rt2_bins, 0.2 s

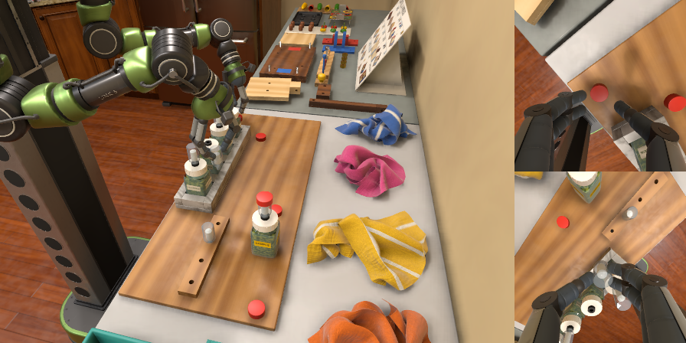R 474 -71 192, -2 -3 -100, -68 -74 3, 17, tips 0 -16 144, 12 18 146, -12 18 146. L 382 350 68, 0 0 -100, 77 -64 0, 39, tips 0 28 145, 12 -28 147, -12 -27 146. Base. Camera 740 -679 650, -21 75 -63, 97 25 -3

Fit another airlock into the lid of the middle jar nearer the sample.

0 109 159 134 127 129 144 250 128 128 128 128 128 128 128 128 128 128 128 128 128 128 128 177 128 128 128 128 128 128 128 128 128 128 128 128
